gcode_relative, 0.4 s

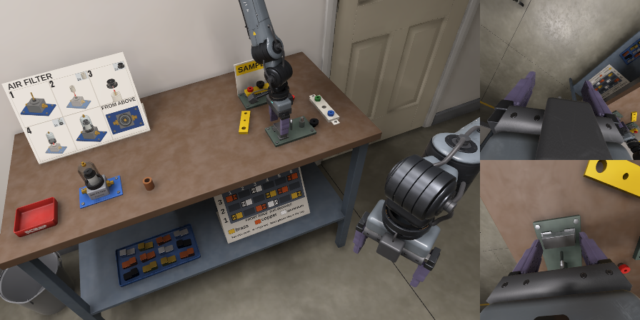R 82 -382 54, 1 0 -100, -48 -88 0, 73. L 483 141 282, 0 0 -100, 0 -100 0, 94. Base. Camera 839 172 882, -48 -49 -73, -63 77 -10

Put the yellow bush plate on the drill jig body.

T1 G91 G1 X9.3 Y-75.4 Z26.4 A-0.1 B0.0 C32.1 S53.6
